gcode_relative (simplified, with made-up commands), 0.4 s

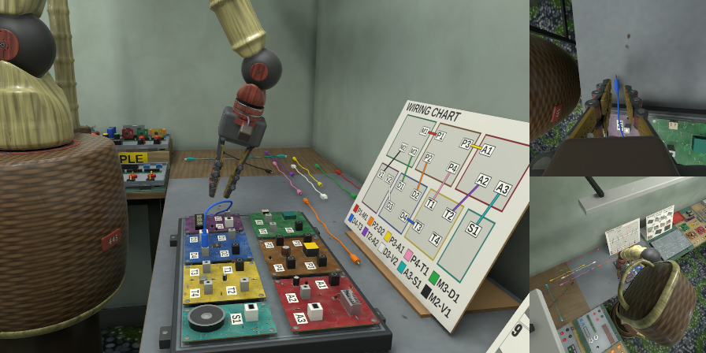R 372 176 883, -35 5 -94, 86 41 -30, 21. Base. Camera 711 -701 1160, -25 93 -26, 96 26 1

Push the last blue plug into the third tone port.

G91 G1 X-8.1 Y1.8 Z-26.3 A0.1 B-0.6 C2.1 S21.4
